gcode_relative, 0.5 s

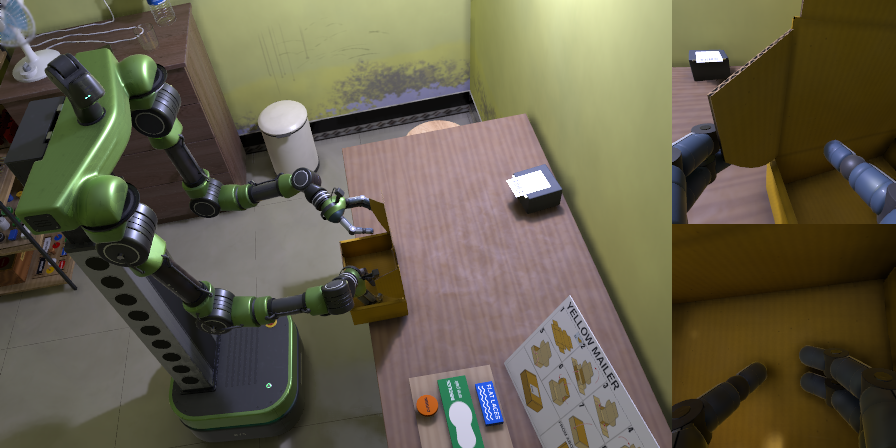R 605 -118 787, 43 26 -86, 16 -97 -21, 26, tips 0 -22 146, 12 21 147, -12 20 145. L 624 48 912, 91 -27 -31, -28 -96 0, 66, tips 0 41 145, 12 -40 146, -12 -44 147. Base. Camera 704 -1132 2339, -10 63 -77, 99 -4 -16

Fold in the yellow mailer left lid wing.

T1 G91 G1 X0.0 Y0.0 Z0.0 A0.0 B0.0 C0.0 S42.2
T1 M100 (middle) 0.0 -1.4 0.4
T2 G91 G1 X18.0 Y-72.4 Z5.8 A0.0 B-0.1 C10.0 S63.2
T2 M100 (middle) 0.0 2.5 0.4
